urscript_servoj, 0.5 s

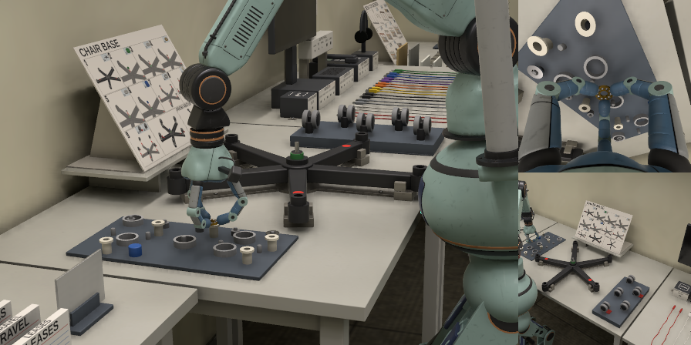R joints -38 42 97 -8 35 20, 396 329 60, 0 0 -100, 91 41 0, 20, tips 0 -18 132, 15 8 131, -16 9 131. Torso joints 285. Base. Camera -206 1663 582, 34 -90 -28, -94 -35 -2
servoj([-0.6640, 0.7388, 1.6950, -0.1337, 0.6136, 0.3504])
rq_move(220)
set_thumb([0.000, -0.018, 0.132])
set_index([0.015, 0.008, 0.131])
set_middle([-0.016, 0.009, 0.131])
set_torso([0.285])
set_base([0.000, 0.000, 0.0000])

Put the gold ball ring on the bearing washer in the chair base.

servoj([-0.4688, 0.5815, 1.9459, -0.1129, 0.5184, 0.1473])
rq_move(246)
set_thumb([0.000, -0.008, 0.125])
set_index([0.001, 0.001, 0.121])
set_middle([-0.002, 0.000, 0.120])
